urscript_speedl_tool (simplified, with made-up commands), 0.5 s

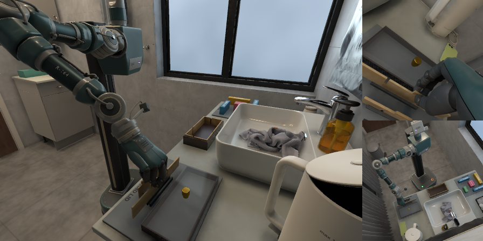R -72 348 367, 0 100 1, 88 1 -47, 0, tips 15 39 124, 24 54 126, 6 54 125, -9 38 59, -21 40 53. Base. Camera 426, 0 42 91, 100 0 0

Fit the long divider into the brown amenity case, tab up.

speedl(in_tool([0.087, -0.008, -0.171, 0.00, -0.01, -0.59]), a=5)
rq_move(255)
set_thumb([0.000, 0.000, 0.000])
set_index([0.000, 0.000, 0.000])
set_middle([0.000, 0.000, 0.000])
set_ring([0.000, 0.000, 0.000])
set_little([0.000, 0.000, 0.000])
set_base([0.000, 0.000, 0.000])
